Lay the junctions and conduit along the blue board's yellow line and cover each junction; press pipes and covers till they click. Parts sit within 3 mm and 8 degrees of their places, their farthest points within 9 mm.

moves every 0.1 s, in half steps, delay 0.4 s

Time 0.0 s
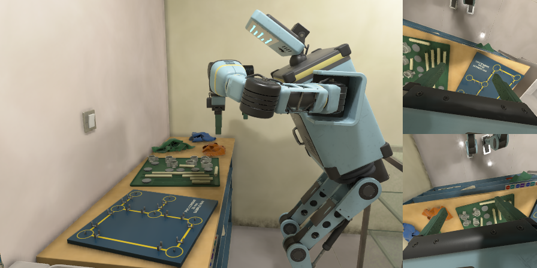C513 R553563608500600501491501400110e560536680 L516559519500600501492501400110e540521447

hold
B501500496
B504499486
B509498473
B514497460
B518496448
B520495438
B522494431
B524494426
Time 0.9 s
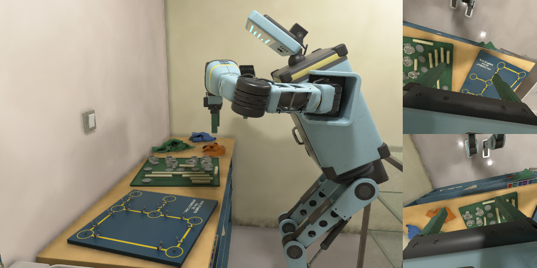C513 R554563613500600501486501401110e564536683 L512559526499600501486501401110e534521451

B525493424
B524493425
B523494429
B521495434
B518495443
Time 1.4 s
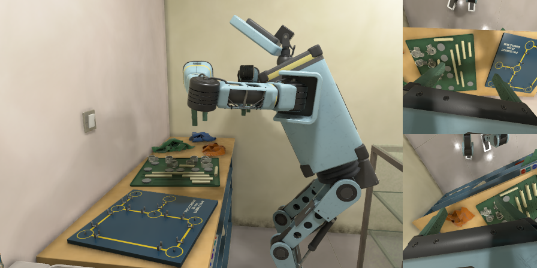C513 R558563634500600501462501408110e584536699 L497559561500600501462501407110e501521481

B515496453
B511498465
B507499479
B503499492
hold
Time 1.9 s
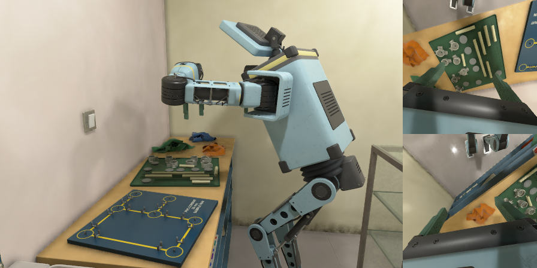C513 R568563654500600501440501420110e611536711 L491559597500600501441501419110e475521520

hold
hold
hold
L500502500500500500460
L503514502500498500460
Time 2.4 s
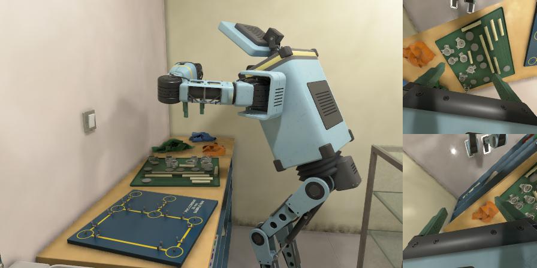C513 R571563658500600501436501423110e619536713 L491559606500600501437501423110e469521533

L509530505500496500460
L513558510500494500460
L520582514500490500473
L524598514500486500500
L526604515500484500500
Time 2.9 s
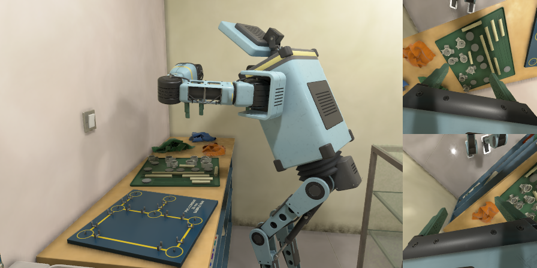C513 R571563658500600501436501423110e618536713 L491561606500600501437501422086e469522533

L527604518500484500500e503546523
L527604518500482500500
L526606515499482502500
L524604514499484502500
L519592511500488500500
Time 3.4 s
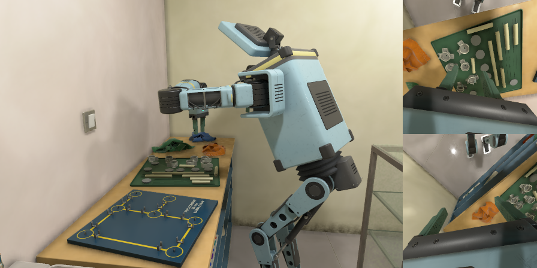C513 R571563658500600501436501423110e618536713 L497585609500600500447501415052e469533536

L514576508500490500500
L509554505502494501500
L505532503502496501500
L502514501
hold
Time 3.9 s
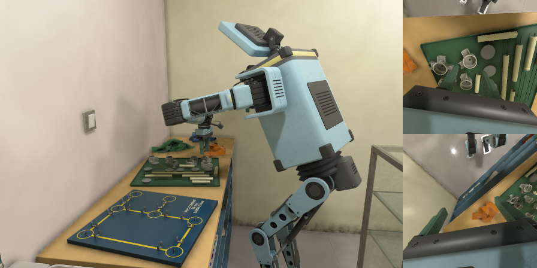C513 R571563658500600501436501423110e618536713 L503612613500600499459499409052e472546543

hold
L498506496
L497512494
L497514494
L499514497
L500518500
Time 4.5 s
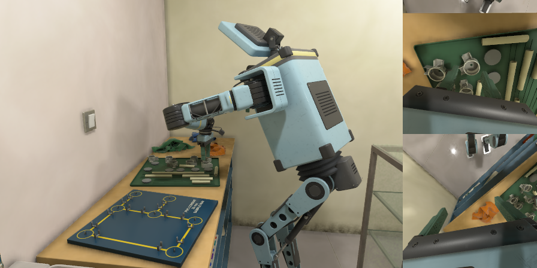C513 R571563658500600501436501423110e618536713 L504618614500600500462500408052e473551544

L500520500
L500518500
L500514500
hold
hold
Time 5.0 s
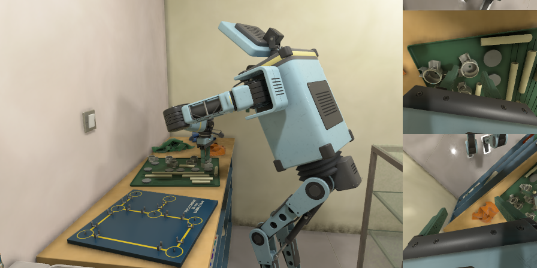C513 R571563658500600501436501423110e618536713 L504622613500600500462500408052e474553543

L500500500501500498479
hold
L500500500500500500500
hold
hold
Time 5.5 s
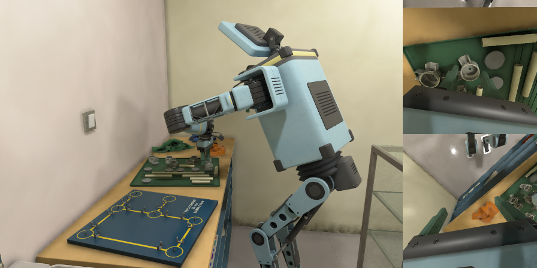C513 R571563658500600501436501423110e618536713 L504625613500600500462500408052e474554543

hold
L500490500
L500480500
L500468500
L498460496
L493450475500496500500
L488448447500492500500e488466445
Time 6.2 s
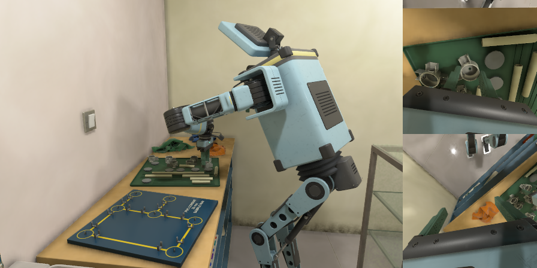C513 R571563658500600501436501423110e618536713 L504624613500600500462500408042e474554543

L485464420500488500500e492468417
L480482401498486499500e499474396
L481494392498486499500
L480498390498484499500
L480500390500484500500
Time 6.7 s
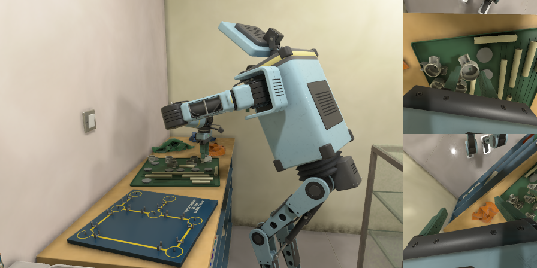C513 R571563658500600501436501423110e618536713 L502613607500600500464500407042e472548537

L482500391500484500500
L482500391500484500500
L482500391498482499500
L482500391498482499500
L484500390498482499500
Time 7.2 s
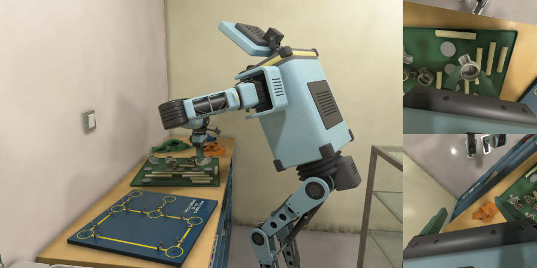C513 R571563658500600500436501423110e619536713 L497610579500600500478500403042e475542506

L484500390499482502500
L483500392499482502500
L484500390498482499500e592456430
L484500390498480499500e594460440
L484500390500480500500e590462455
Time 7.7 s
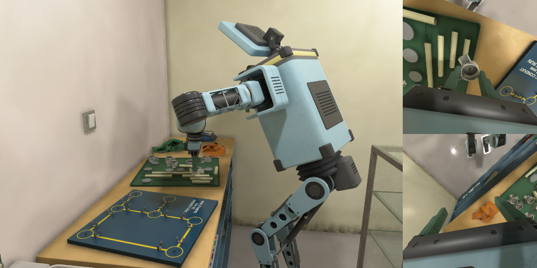C513 R571563658500600501436501423110e619536713 L492610550501600500494500400042e492532476

L485500388500482500500e587462464
L487500389500482500500e579468474
L488498392497482501500e572472479
L486498391497482501500e561476486
L486500391500482500500e551480492
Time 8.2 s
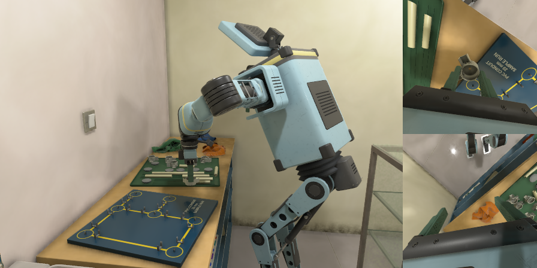C513 R571563658500600501436501423110e619536713 L487610520500600500511500401042e517520459

L489500390500482500500e545484493
L489498390500482500500e537492496
L489500390500482500500e530496496
L489500390500482500500e523502497
L490500391498484499500e516510495
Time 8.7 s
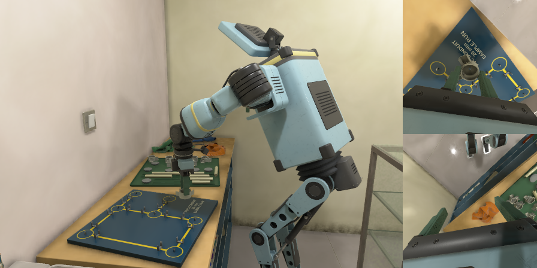C513 R571563658500600501436501423110e618536713 L483610491500600500528500404042e535512453

L490500391498486499500
L490500391499486502500
L491504394499486502500
L491512406500488500500e488528498
L494518425498490499500e485532498
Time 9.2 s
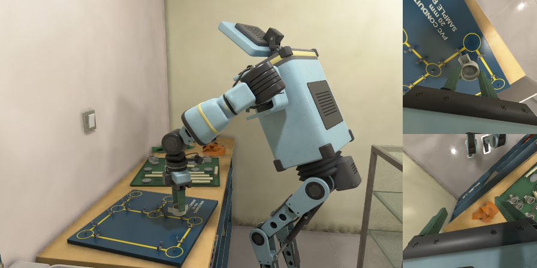C513 R571563658500600501436501423110e618536713 L479610461501600500543500410042e543512452

L497520452e487524499
L498518476497496501500
L498512492
L500506500500500500500
hold
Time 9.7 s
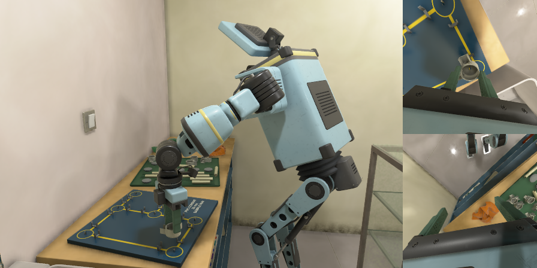C513 R571563658500600501436501423110e618536713 L477613435500600500554500416042e541518452

hold
L506504494500496500500
L510510487500494500500
L509512489
L504514493500498500500
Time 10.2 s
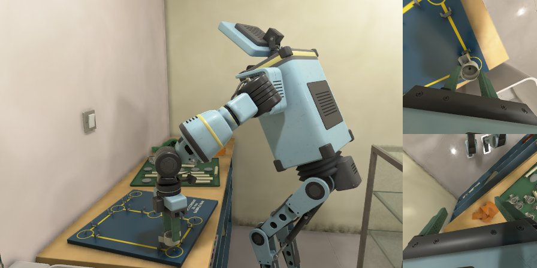C513 R571563658500600501436501423110e618536713 L476616432500600500555500416042e540520452

L501518498
L500520500
L501516498
L500512500
L500508500
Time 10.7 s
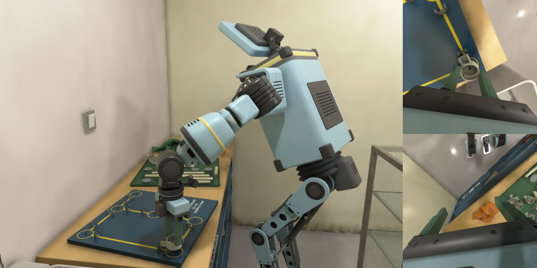C513 R571563658500600501436501423110e618536713 L478618430500600500557500418042e540521451

hold
hold
hold
L500500500500500500510
hold
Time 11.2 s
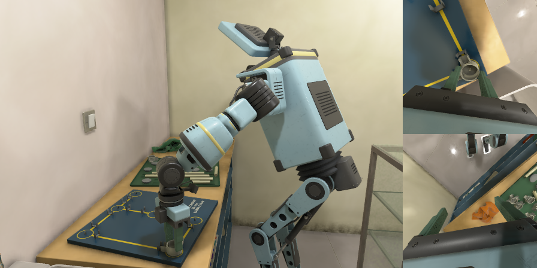C513 R571563658500600501436501423110e618536713 L478622430500600500557500418042e538523452

hold
hold
L500492500
L500480500
L501468514
L505462540
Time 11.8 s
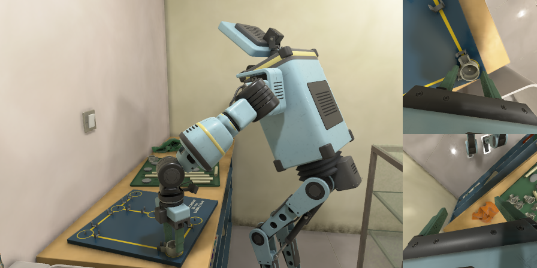C513 R571563658500600501436501423110e618536713 L478622430500600500557500418052e538523452

L507466568e525466500
L510480593e520468502
L512492605e510472503
L511500610e498478503
L510502612502498501500e491482504
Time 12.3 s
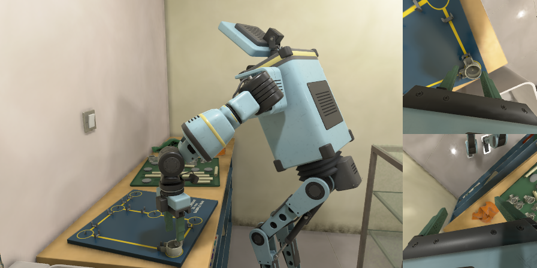C513 R571563658500600501436501423110e618536713 L479615435500600499557500418052e541519452

L510500612e484486505
L511500610e479494504
L510500612e472502505
L510502612e465508505
L511502610500498500500e458514506
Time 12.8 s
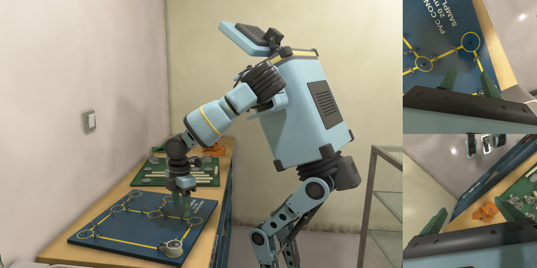C513 R571563658500600501436501423110e618536713 L482613464500600500558500418052e543511452

L511502610e450520506
L510500612e441526510
L510500612e434532515
L510500612e424536524
L510502612500498500500e416538531
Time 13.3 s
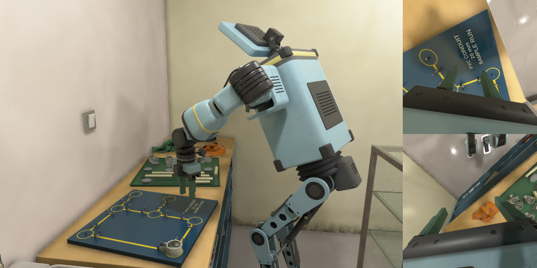C513 R571563658500600501436501423110e618536713 L486613494500600500558500419052e535512454

L510502612e410544541
L510500612
L513500611
L512500613
L510500612502498501500
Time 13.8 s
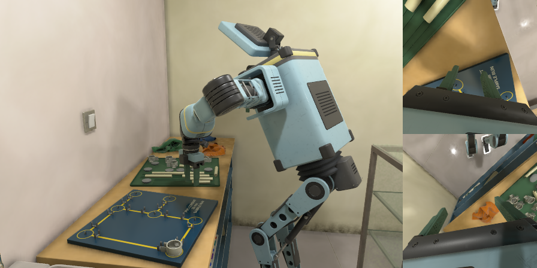C513 R571563658500600501436501423110e618536713 L489613524500600500559500419052e516521459

L510502612
L513502611
L512500613e434532612
L512500613e443526617
L510500612e456526618
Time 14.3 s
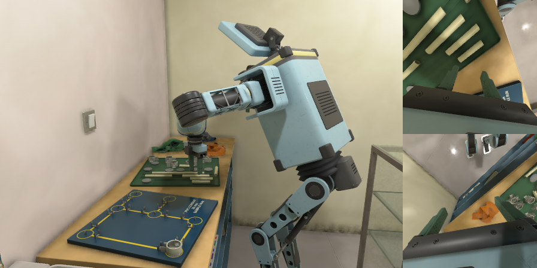C513 R571563658500600501436501423110e618536713 L492613551500600500560500420052e491533478

L511500610e469526616
L513500611502498501500e478520616
L513502611
L511500610
L511500610
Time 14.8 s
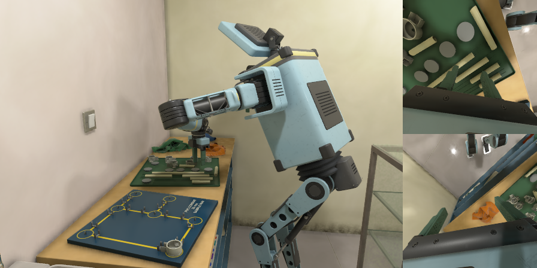C513 R571563658500600501436501423110e618536713 L496613581500600499560499420052e474542508

L511502610
L513504611
L511508603
L508514587
L507520561
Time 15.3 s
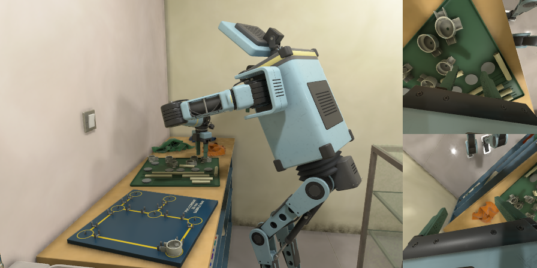C513 R571563658500600501436501423110e618536713 L500613614500600500561500420052e472547539

L504522534
L502518513
hold
L500502500
hold
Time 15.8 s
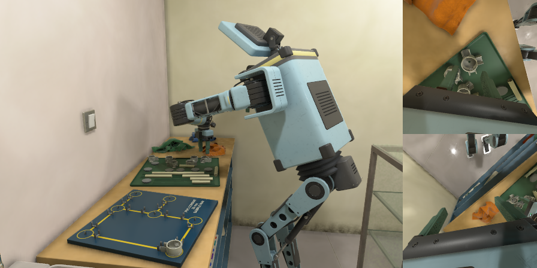C513 R571563658500600501436501423110e618536713 L503617636500600500561500420052e478551563

hold
L499510497
L502518497
L502522497
L500522500
L500518500
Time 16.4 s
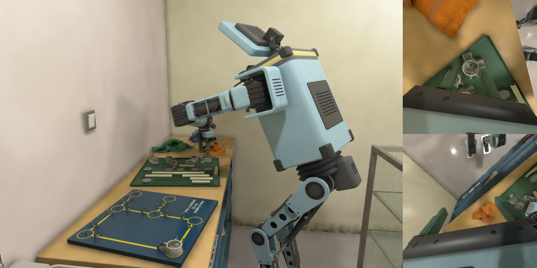C513 R571563658500600501436501423110e618536713 L503619637500600500561500420052e479552564

L500512500
L500506500
hold
hold
L500500500500498500479
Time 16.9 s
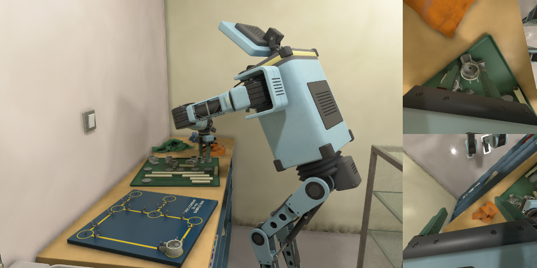C513 R571563658500600501436501423110e618536713 L503624637500600500561500420052e480554564

hold
hold
hold
hold
hold
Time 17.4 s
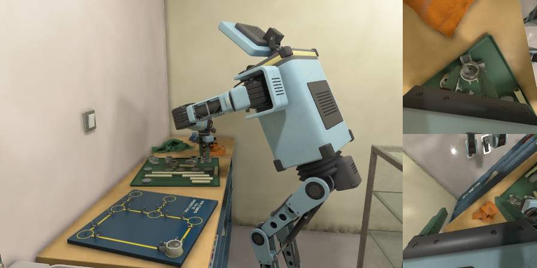C513 R571563658500600501436501423110e618536713 L503625637500600500561500421042e480555564

L500490500
L500480500
L500468500e492478502
L498462496
L486452476
L473450450
L457464425
L448484409
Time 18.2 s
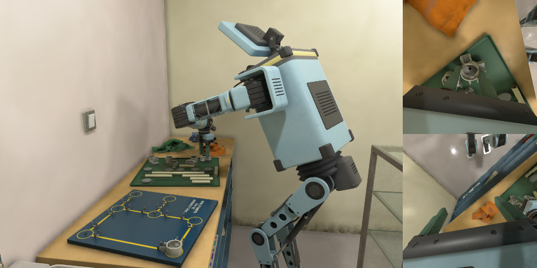C513 R571563658500600501436501423110e618536713 L503621637500600500561500421042e479552564

L443496401498498499500
L445500402
L445500402
L443500401
L443500401e509478399
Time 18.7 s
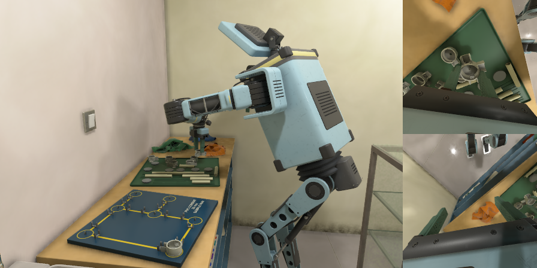C513 R571563658500600501436501423110e618536713 L494611622500600501561501421042e472546548

L445500402500498500500e515476405
L445500402e521478406
L446502400498498499500e525482411
L445500402e529482420
L442498403e533480422
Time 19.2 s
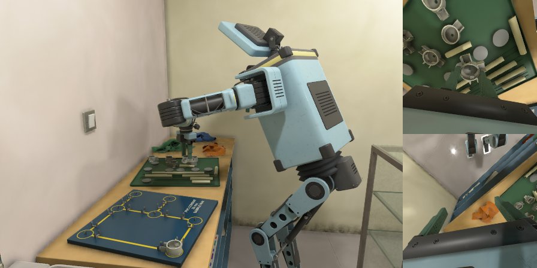C513 R571563658500600501436501423110e618536713 L479611595500600500562500421042e472542519

L444498404
L445500402500498500500
L443500401
L446500400
L445500402497498501500
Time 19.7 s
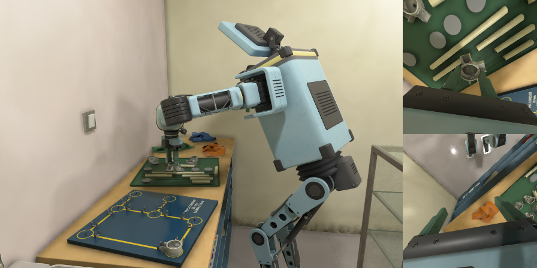C513 R571563658500600501436501423110e618536713 L463611569500600500563500422042e479536496

L445500402
L445500402
L445500402500498500500
L445500402
L445500402
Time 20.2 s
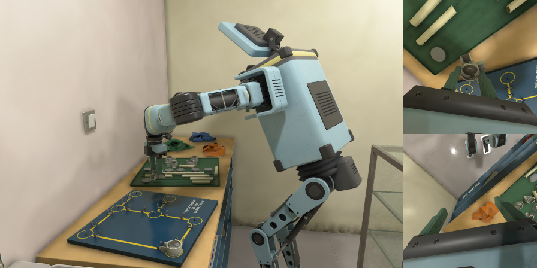C513 R571563658500600501436501423110e618536713 L448611543500600500564500423042e488533481

L445500402
L446504405
L452512415
L461518432500498500500
L476520457
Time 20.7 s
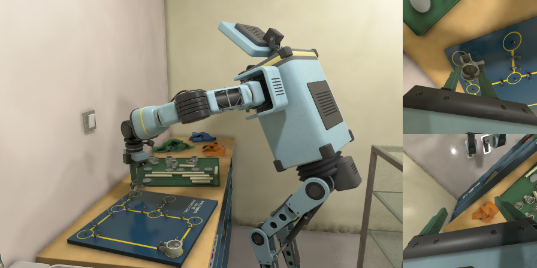C513 R571563658500600501436501423110e618536713 L433611517500600500565500424042e493531475

L487518479
L495512493
hold
hold
hold
